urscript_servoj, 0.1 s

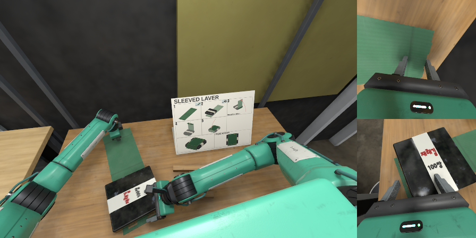R joints 45 33 -99 123 -155 46 13, 312 53 52, 11 65 -75, 99 -4 10, 94. L joints 45 19 -51 67 -148 78 137, 723 182 22, 27 6 -96, 94 19 28, 48. Torso joints 747. Base. Camera 128 -21 736, 65 -17 -74, -26 -97 0
servoj([0.7865, 0.5679, -1.7366, 2.1432, -2.6994, 0.7957, 0.2236]) # right
rq_move(37) # right
servoj([0.7853, 0.3262, -0.8961, 1.1710, -2.5865, 1.3610, 2.3903]) # left
rq_move(145) # left
set_torso([0.747])
set_base([0.000, 0.000, 0.0000])

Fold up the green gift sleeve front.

servoj([0.7957, 0.5601, -1.7456, 2.1200, -2.6531, 0.7881, 0.2194]) # right
servoj([0.8080, 0.3123, -0.8907, 1.1246, -2.5349, 1.3904, 2.3477]) # left
rq_move(121) # left
set_torso([0.746])
set_base([0.000, 0.000, 0.0001])
